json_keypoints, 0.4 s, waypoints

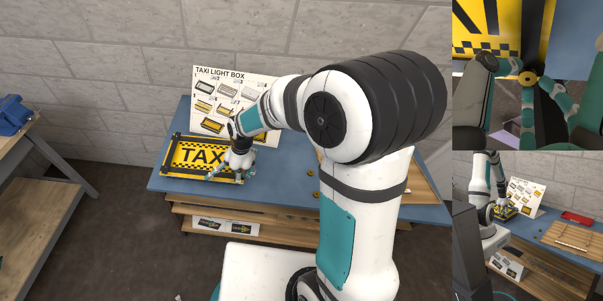R 444 212 88, -1 0 -100, -76 -65 0, 31, tips 0 -24 146, 113 -37 129, 14 19 146, -14 19 146, -113 -37 129. Base. Head 8 53. Camera 15 198 796, 59 8 -80, 14 -99 0
{"arm": {"points": [444.9, 212.0, 207.8, 463.6, 229.0, 87.7, 424.7, 195.5, 87.9], "thumb": [0.0, -23.8, 146.5], "index": [112.6, -36.6, 129.2], "middle": [14.3, 19.0, 146.4], "ring": [-13.8, 19.0, 146.2], "little": [-112.6, -36.9, 129.4]}, "base": [0.0, 0.0, 0.000], "head": [0.140, 0.926]}

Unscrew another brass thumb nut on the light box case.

{"arm": {"points": [443.7, 212.7, 207.7, 457.9, 226.5, 87.7, 428.7, 199.1, 87.7], "thumb": [0.0, -16.7, 146.5], "index": [112.7, -36.2, 129.0], "middle": [10.4, 14.1, 146.5], "ring": [-10.1, 15.1, 146.3], "little": [-112.6, -36.9, 129.5]}, "base": [-0.1, 0.1, 0.000], "head": [0.138, 0.926]}
